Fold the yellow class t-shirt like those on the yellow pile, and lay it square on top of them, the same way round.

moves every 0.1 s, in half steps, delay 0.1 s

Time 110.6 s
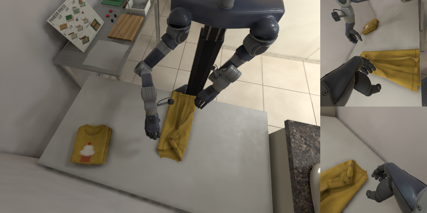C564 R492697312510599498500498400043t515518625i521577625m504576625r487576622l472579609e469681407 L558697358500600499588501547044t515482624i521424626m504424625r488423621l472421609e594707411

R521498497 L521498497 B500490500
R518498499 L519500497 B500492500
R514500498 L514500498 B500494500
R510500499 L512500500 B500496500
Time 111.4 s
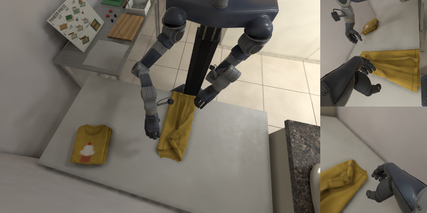C564 R492697312510599498500498400043t515518625i521577625m504576625r487576622l472579609e465681406 L558697358500600499588500547044t515482624i521424626m504424625r488423621l472421609e590707411

hold
hold
R514508504500496502500t500504500i500498500m500498500r500498500l500498500
R527516506501490504500t500512500i500490500m500490500r500489500l500490500
R538522505501488506500t500514500i500488500m500488500r500487500l500488500
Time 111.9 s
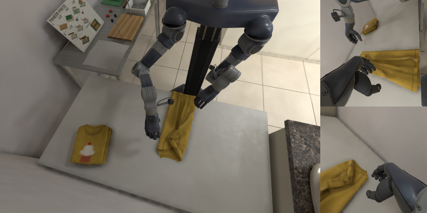C564 R493698312510600498501498400042t515519625i521576625m504576625r487576622l472578609e465681406 L558697358500600500588500547044t515482624i521424626m504424625r488423621l472421609e590707411

R540526506499488508500t500513500i500488500m500488500r500487500l500488500
R541528508501486508500t500505500i500489500m500492500r500494500l500492500
R539526508501486508500t500505500i500495500m500495500r500494499l500495500
R537524507501488506500t500503499i500499500m500499500l500496500
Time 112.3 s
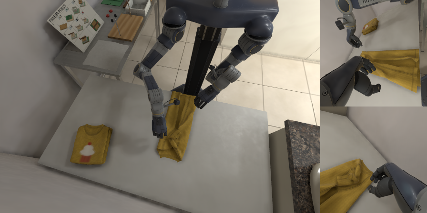C564 R501704313504600499511499401013t515534625i521561626m504562625r487561622l472564609e467684405 L558697358500600500588500547044t515482624i521424626m504424625r488423621l472421609e590707411

R529518506501490504500t500508498i500498499m500498499r500498500
R518508503499494504500t500502499m500499500
Rt500505498i500496499m500498499
R502500502t501508497i500495498m500497499
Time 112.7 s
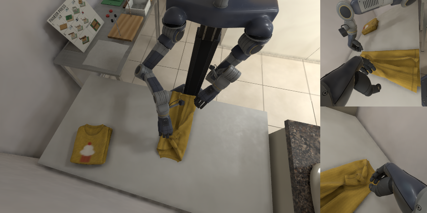C564 R507708314500600500518500402004t515539624i521558625m504559625r487558622l472560609e469685405 L558697358500600500588500547044t515482624i521424626m504424625r488423621l472421609e590707411

Rt501509497i500495499
hold
Rt500501500i500499500m501500500
R512498502500498500500t499492503i500502501m500501501
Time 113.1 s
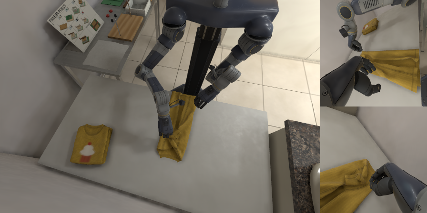C564 R507708314500600500518500402000t516545622i521555625m504556624r487558622l472560609e469685405 L558697358500600500588500547044t515482624i521424626m504424625r488423621l472421609e590707411

R528500500500494500500
R543502498500492500500e507494483
R551506497500492500500
R555510498500490500500
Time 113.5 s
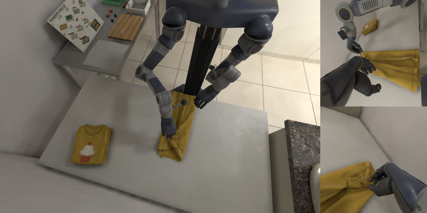C564 R512708314500600500522500402005t515538624i521557625m504557625r487558622l472560609e470685403 L558697358500600500588500547044t515482624i521424626m504424625r488423621l472421609e590707411

R555514498500490500500
R555518496500488500500
R555522496498486500500
R549528497498486500500
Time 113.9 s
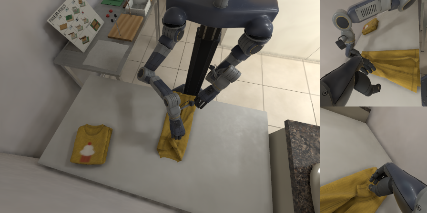C564 R524712313500600500530500405005t514537625i521557625m504557625r487558622l472560609e475685399 L558697358500600500588500547044t515482624i521424626m504424625r488423621l472421609e589707411

R539534497500486500500
R527538498500486500500e509502495
R514538498500488500500
R500528500
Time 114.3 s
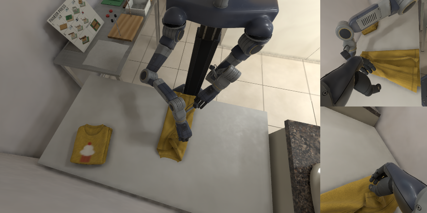C564 R533720312500600500541500409005t514537625i521557625m504557625r487558622l472560609e478687397 L558697358500600500588500547044t515482624i521424626m504424625r488423621l472421609e590707411

R487516504498498500500
R475506507
R466502509
R462500509
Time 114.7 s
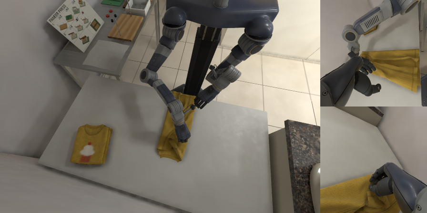C564 R529724312500600499543500410005t514537625i521557625m504557625r487558622l472560609e477688401 L558697358500600500588500547044t515482624i521424626m504424625r488423621l472421609e590707411

R458502508
R456502508
R456502508
R457502506
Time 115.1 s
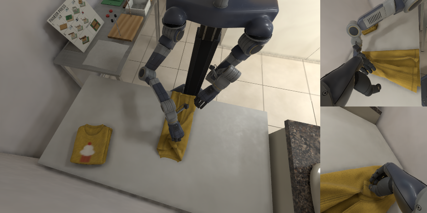C564 R521725314500600499543499410005t514537625i521557625m504557625r487558622l472560609e474689405 L558697358500600500588500547044t515482624i521424626m504424625r488423621l472421609e590707411

R457504506e484496514
R457506506
R459506506
R463504505
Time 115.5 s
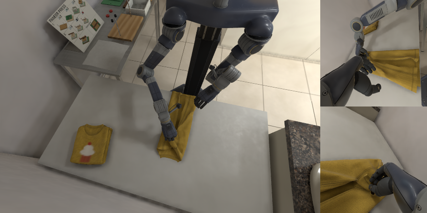C564 R511726315500600499543500410005t514537625i521557625m504557625r487558622l472560609e471689409 L558697358500600500588500547044t515482624i521424626m504424625r488423621l472421609e590707411

R467502503
R471500504
R477496505
R483486504
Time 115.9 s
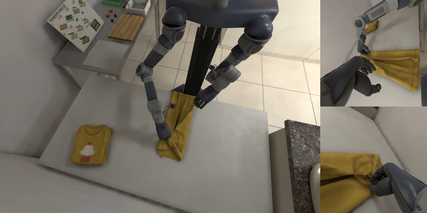C564 R503727315500600499543499410005t514537625i521557625m504557625r487558622l472560609e470690411 L558697358500600500588500547044t515482624i521424626m504424625r488423621l472421609e590707411

R488474502
R490464497500504500500t501492500i500508500m500508500r500507500l500508500
R491460493500510500500t501483500i500516500m500515500r500513500l500512500
R492458489500516500500t500484500i500516500m500515500l500511500e488476482
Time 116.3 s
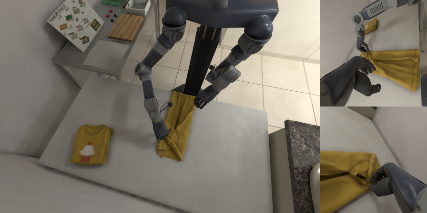C564 R500722315500600500542499409009t515535625i521559625m504559625r487560622l472562609e468688411 L558697358500600500588500547044t515482624i521424626m504424625r488423621l472421609e590707411

R490452486500520500500r500510500l501510500
R488452486500520500500
R490456486500518500500
R493468491500512500500
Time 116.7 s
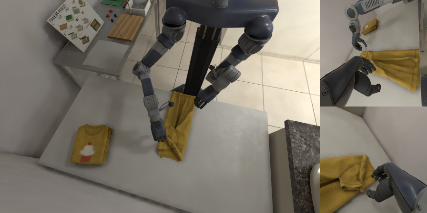C564 R497712312500600499529499404039t515520625i521575626m504574625r487574622l473576610e466683408 L558697358500600500588500547044t515482624i521424626m504424625r488423621l472421609e590707411

R499484496
hold
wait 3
R500500502
hold
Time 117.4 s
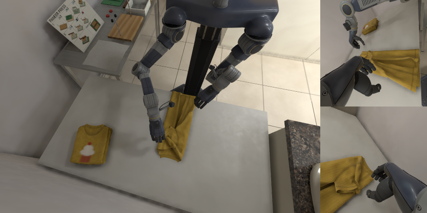C564 R496708311500600500524499403040t515519625i521575626m504574625r487575622l473577609e465681406 L558697358500600500588500547044t515482624i521424626m504424625r488423621l472421609e590707411

R502500502
hold
hold
R516500502500506500500t500497500i500503500m500504500r500503500l500503500
R532502505500512500500t500488500i500511500m500512500r500511500l500512500
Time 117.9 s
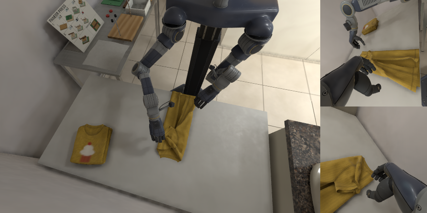C564 R495708311500600500524499403040t515519625i521575626m504574625r487575622l473577609e465681406 L558697358500600500588500547044t515482624i521424626m504424625r488423621l472421609e590707411

R540504506500516502500t500481500i500519500m500519500r500517500l500515498
R542506504500518502500t500482500i500518500m500518500r500518500l500513497
R544510504500520500500l500509497
R544514506500520500500
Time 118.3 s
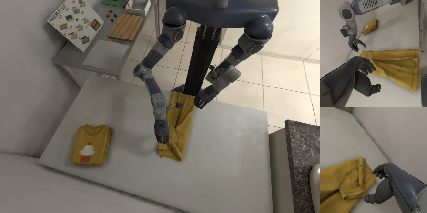C564 R504710311500600500510500401080t515500625i521595626m504594625r487594622l473592608e470684404 L558697358500600500588500547044t515482624i521424626m504424625r488423621l472421609e590707411

R542516506500520500500e518508486
R540518506500520500500
R536520505500520500500
R534522505500520500500
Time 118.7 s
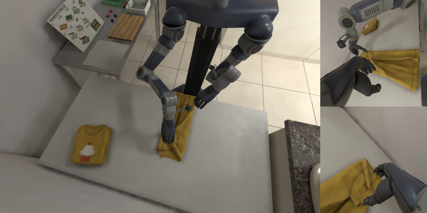C564 R513714312500600500495500400085t515497625i521597626m504597625r487597622l473596607e474687402 L558697358500600500588500547044t515482624i521424626m504424625r488423621l472421609e590707411

R530526504498520500500
R523528505498518502500
R520526505500516502500
R516524504498514500500
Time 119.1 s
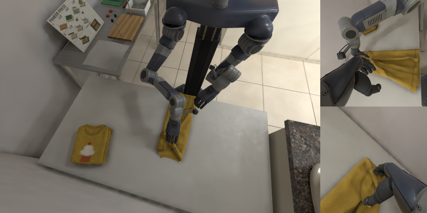C564 R518719313500600499481499402085t515497625i521597626m504597625r487597622l473596607e478690401 L558697358500600500588500547044t515482624i521424626m504424625r488423621l472421609e590707411

R508528503
R504532503500502500500
R502528500e501502504
R504522501
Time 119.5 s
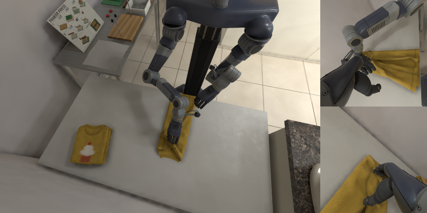C564 R520726313500600498475498403085t515497625i521597626m504597625r487597622l473596607e481692402 L558697358500600500588500547044t515482624i521424626m504424625r488423621l472421609e590707411

R506512499
R512506498
R517502494
R523500493
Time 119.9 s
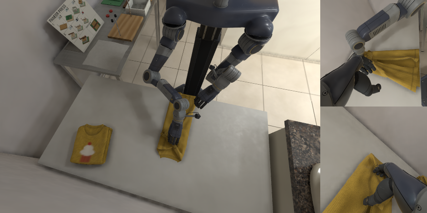C564 R522729313500600498475498403085t515497625i521597626m503597625r487597622l473596607e483692401 L558697358500600500588500547044t515482624i521424626m504424625r488423621l472421609e590707411

R525500492m501500501
R525500492
R527500492
R527502492r500498500l500499500
